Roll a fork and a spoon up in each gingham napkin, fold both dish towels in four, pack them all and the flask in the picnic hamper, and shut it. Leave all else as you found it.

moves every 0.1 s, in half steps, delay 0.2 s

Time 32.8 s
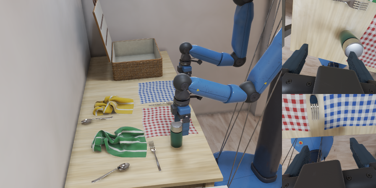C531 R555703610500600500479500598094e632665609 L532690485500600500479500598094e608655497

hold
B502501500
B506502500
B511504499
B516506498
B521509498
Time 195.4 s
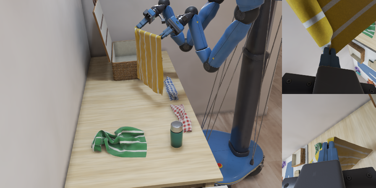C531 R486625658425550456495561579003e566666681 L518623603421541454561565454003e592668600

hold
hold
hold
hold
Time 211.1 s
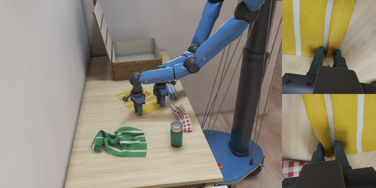C531 R516731594499600500450499587026e576665646 L481731574500600499550499413026e558653572

R503508500500500500497 L500506500500500500497
hold
R501508499500500497497 L500508500503500500497
hold
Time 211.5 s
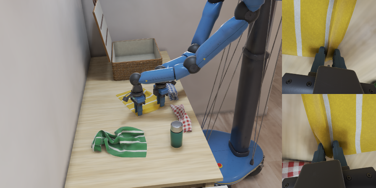C531 R516731594499600500450499587022e576665647 L481731574500600499550499413022e558653572

R501508501499500499497 L500506500500500500497
R501508501
R501508501500500500497 L499508501500500500497
hold
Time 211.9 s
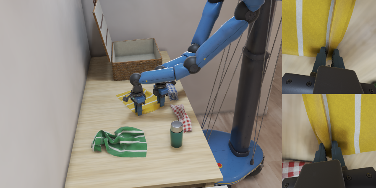C531 R516731594499600500450499587016e576665646 L481731574500600500550500413017e558654572

R503508500500500497497 L501506501501500499497
hold
R500510500 L500506500500500500497
hold
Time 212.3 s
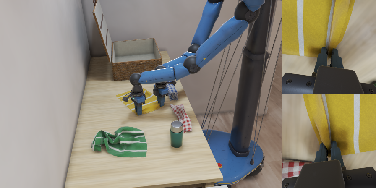C531 R516731594499600500450499587013e576665646 L481731574500600500550499413013e558653572

R501508501 L500508500500500500497
hold
hold
hold
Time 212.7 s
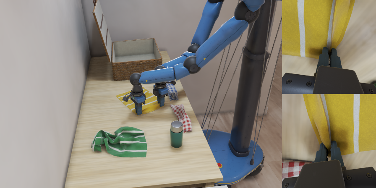C531 R516731594500600501450499587013e575665646 L481731574500600499550499413008e558653572

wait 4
R501508501500500500493
R501508501500500500493
R501508501500500500493
R501504501 L500504500
R498488504 L497488503503498500500
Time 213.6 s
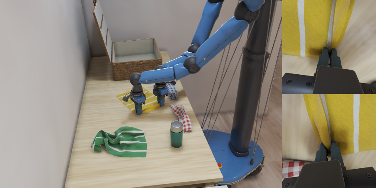C531 R516731594499600500450499587013e576665646 L481731574500600499550499413008e558653572

R494468508501498499495 L494468505
R491444514503496500495 L493444510504496502495
R491430519503494503500 L494432517506494503500
R490432528505492506500 L495432518508490506500
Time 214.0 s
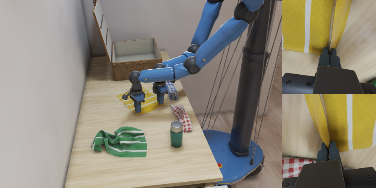C531 R515726596500600501449499586008e576665647 L480726575500600501551501414006e559654572

R489438532511488509500 L498436518510488507500
R487442533515484511500 L498442518512486510500
R486444535516482512500 L498446518515482513500
R487446539515482513500 L501446518515480513500
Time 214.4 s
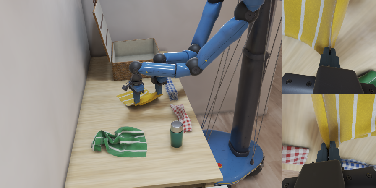C531 R512711602494600506443491582008e576666648 L479711579494600507557509418003e561656572

R487450542516482515500 L505448520515482513500
R485450543516482515500 L506450521515482513500
R487452545518482513500 L508452523516482512500
R487454545518482513500 L508454523518482513500
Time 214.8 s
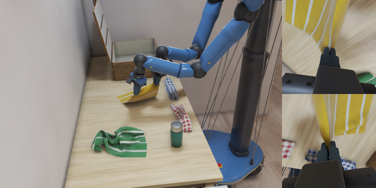C531 R509700610482597516434476571008e578667650 L479700583482597517566525429003e567661571

R487456542515482513500 L506456521515482513500
R487456539512482513500 L509458522512480513500
R490458539511480515500 L512458522509478513500
R493460539508478514500 L517460522508478514500
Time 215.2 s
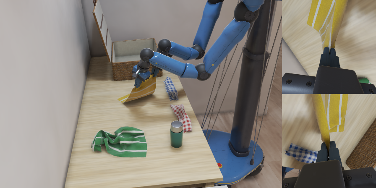C531 R506689620469592523428461557008e580669652 L481689588469592524572539443003e572664571

R494460541508476514500 L522460524506478516500
R496460539508478514500 L526460525507476513500
R498462540505478514500 L527462524507476513500
R500464538505478514500 L529464525507478513500
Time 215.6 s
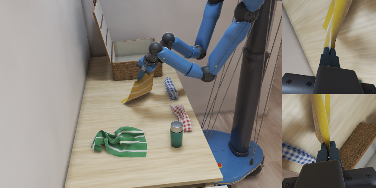C531 R505680629455587523424450541008e584671656 L485680593455586523576550458003e580668573

R500466538507478513500 L530466527507478513500
R500466538507478513500 L533466527507476513500
R501466537507476513500 L534468525505476514500
R503468535507476513500 L533470527504476513500
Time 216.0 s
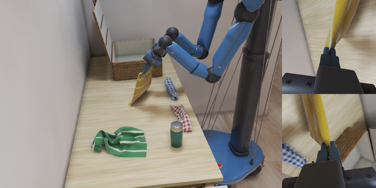C531 R504672638442580516424440524008e591674664 L492671599442579517576561477003e590672576

R503472535504476513500 L534470528502476511500
R500474533502476511500 L536470527501476510500
R502474531501476510500 L537472528501476510500
R503476527501476510500 L536478527502476509500
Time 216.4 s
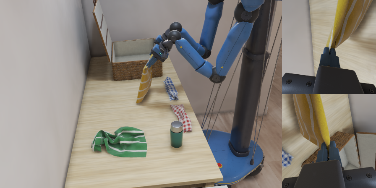C531 R505665646432573507427432508008e596676669 L500664605432573507573568492003e596674579

R503478524500480508500 L533480524501478507500
R503482519500484506500 L528484518500484506500
R504488513500488506500 L521488514500488506500
R501494507 L510494507500492503500
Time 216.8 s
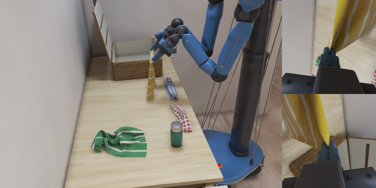C531 R505661651428569497431428497004e599677673 L507660610428569497569572503003e599674582

R500498503501498501500
R500500500
R500500500500500500490
hold
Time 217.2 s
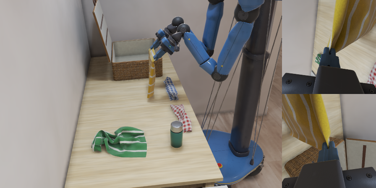C531 R506659652427568494432427494004e601677674 L509659612427568494568573507003e600674583

hold
hold
hold
hold
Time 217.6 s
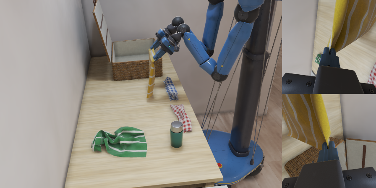C531 R506660652427568494432427494003e601677674 L509659612427568494568573506003e600674583

hold
hold
hold
hold
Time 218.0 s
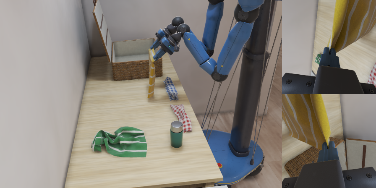C531 R506660652427568494432427494003e601677674 L509659612427568494568573506003e600674583

hold
hold
hold
hold
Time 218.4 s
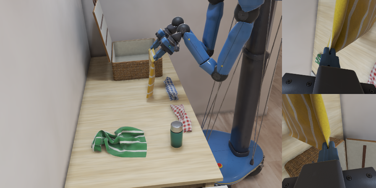C531 R506660652427568494432427494003e601677674 L509659612427568494568573506003e600674583

hold
hold
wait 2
R490512498500500494500 L492512500499500496500
R479524498500500492500 L482526501500500492500
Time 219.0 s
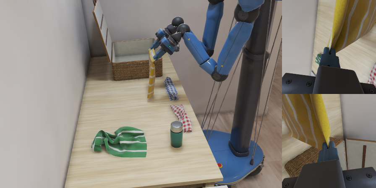C531 R506660652427568494432427494003e601677674 L509659612427568494568573506003e600674583

R468534497500500489500 L469536499500500489500
R459542497501500486500 L462542497502500487500
R455544495502500485500 L458544498501500486500
R455542495502500485500 L456544497501500486500
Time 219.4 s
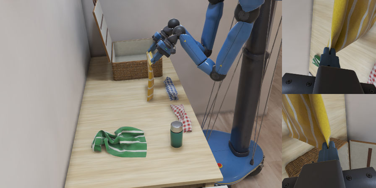C531 R500665652432573494427432494003e598677673 L504665612432573494573568506003e597674584

R456542497501500486500 L455542495502500487500
R458542495502500487500 L455540495502500487500
R456540494502500487500 L456540497502502485500
R455540495501498486500 L455540495503500486500
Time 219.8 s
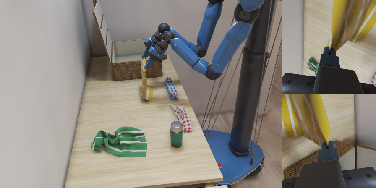C531 R490675651441580495420441494003e589675671 L494675611440580494580560507003e591672584

R456542497501498486500 L455540495502500487500
R456542497502500487500 L458540495501500486500
R458542495502500487500 L458540495502500487500
R458540495500500489500 L458542495502500487500
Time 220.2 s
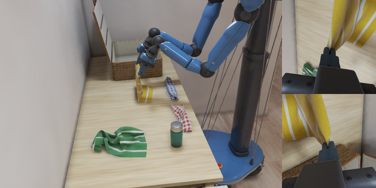C531 R480685650450586495414450492003e580672670 L484685610449586495586551507003e582668585

R458540495500500489500 L458542495502500487500
R459540497501500486500 L459540497502500487500
R462538497502500487500 L462538497500500489500
R465534497502500490500 L465534497499500490500
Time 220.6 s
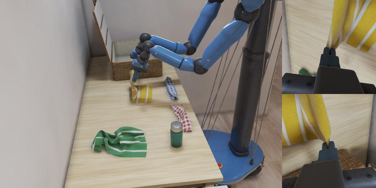C531 R470694649458591496410458492003e570668668 L474694609458591497590542508003e573663586

R473526497500500492500 L473526497500500492500
R482518498500500494500 L482518498502500493500
R490508498 L490510498
hold
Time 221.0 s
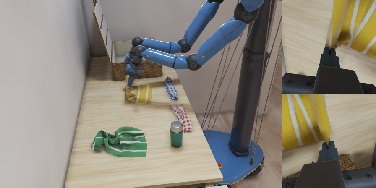C531 R463702649466594497406466492003e561662667 L467702608466594497593535508003e564656587

hold
L503498500
L500498500500502500500
R496500504500506500500 L490498504500506500500
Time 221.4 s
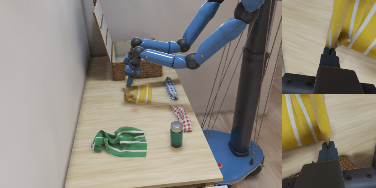C531 R462702648466594497406466492003e559661666 L466702608466594497594534508003e562655587

R491498508499510501500 L479498506500510503500
R487494512500516503500 L467496511501514504500
R485494514501518504500 L461494514501518504500
R488496511500516503500 L467492511498516504500
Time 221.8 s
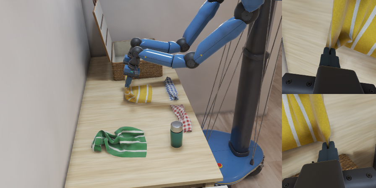C531 R461702650465594498406465497003e559661666 L463702609465594499594535503003e560653587

R491496508500512503500 L477494508500510503500
L488496505
L497498500500502500500
L500498500
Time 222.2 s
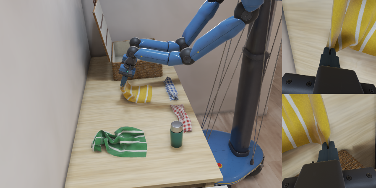C531 R458701652463593502407463507003e558660666 L456701611463593503593537494003e555648588

hold
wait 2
R514504501499500496500 L513506499500500497500
R528510498499500493500 L527512497499500493500
R543516496500500489500 L543518496499500490500
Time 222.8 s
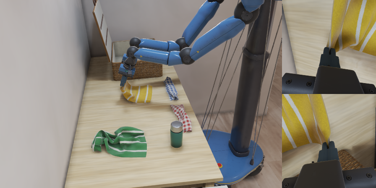C531 R458701652463593502407463507003e558660666 L456701612463593503593537493003e555647588

R551522496501500486500 L551522496499500487500
R554526497499500484500 L554526497499500484500
R554528497498500483500 L554528497499500482500
R554528497499500482500 L553530495499500482500
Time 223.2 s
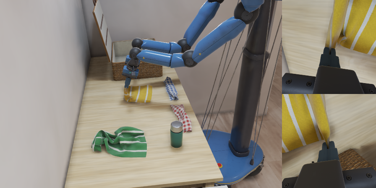C531 R467705651470595502405470507003e562663666 L464705611469595502595531493003e559652587

R551530496499500482500 L550530498498500483500
R548534496498500483500 L550534498498500483500
R548536496498500483500 L548534496498500483500
R547536498499500484500 L547536495499500484500
